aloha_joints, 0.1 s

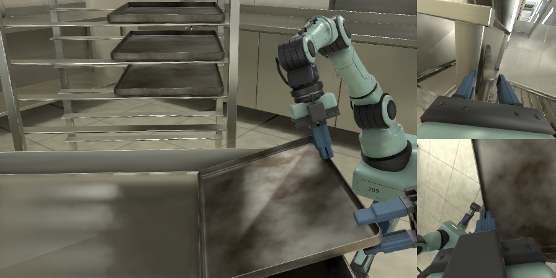R joints 3 18 16 71 -3 80 -29, 405 -139 922, 0 41 -91, 60 -73 -32, 3. L joints 14 51 48 51 6 38 -159, 619 19 906, 53 -79 -32, 21 -25 95, 49. Torso joints 156. Camera 1202 145 1297, -73 -56 -39, -61 80 0
[0.237, 0.891, 0.837, 0.891, 0.101, 0.660, -2.780, 0.52, 0.047, 0.317, 0.279, 1.236, -0.053, 1.403, -0.506, 0.03, 0.156]

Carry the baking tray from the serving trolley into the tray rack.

[0.183, 0.937, 0.819, 0.827, 0.085, 0.650, -2.772, 0.52, 0.046, 0.318, 0.280, 1.233, -0.054, 1.407, -0.509, 0.00, 0.156]
